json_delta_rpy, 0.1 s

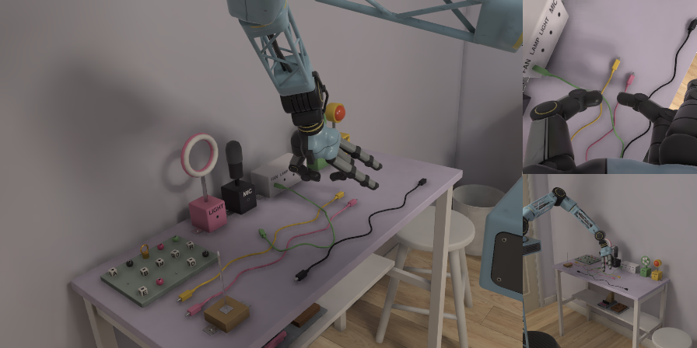R 728 -296 85, 9 -40 -91, -93 -37 7, 22, tips 0 -24 158, 30 125 156, 0 22 160, -30 123 159. Camera 45 647 625, 63 -66 -40, -75 -66 -9

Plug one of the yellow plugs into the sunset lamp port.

{"arm": {"position": {"x": 1.9, "y": -11.2, "z": -5.5}, "rotation": {"roll": -0.6, "pitch": -0.1, "yaw": -4.4}, "grip": 0.15}}
